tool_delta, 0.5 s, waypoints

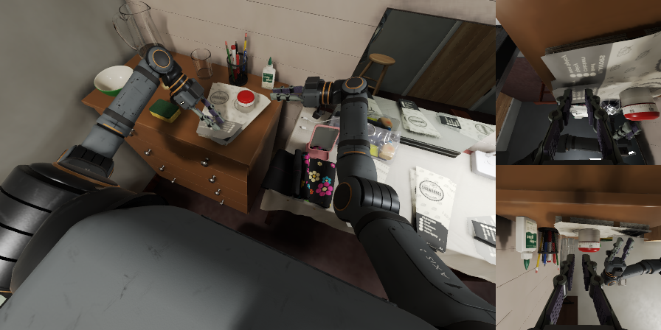R 99 446 514, -86 34 38, -40 0 -92, 14. L -105 490 428, 59 77 -24, 38 0 93, 24. Camera 544, 0 88 47, 100 0 0

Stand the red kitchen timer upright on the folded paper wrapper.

R500499500 L510497512500500500500
